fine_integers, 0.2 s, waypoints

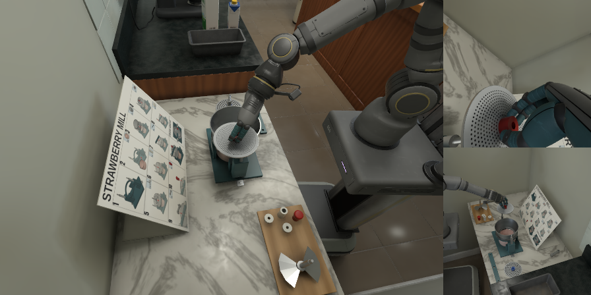R 514 99 245, 28 -5 -96, 46 89 9, 16, tips 13 25 104, 19 53 105, 5 54 105. Base. Camera 566 455 666, -2 -60 -80, -100 0 3
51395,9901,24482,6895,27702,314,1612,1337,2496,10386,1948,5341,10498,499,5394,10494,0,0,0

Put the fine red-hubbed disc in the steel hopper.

50927,341,21699,5985,27926,382,238,1434,3891,9918,1860,4743,10309,488,4686,10214,-7,-1,0
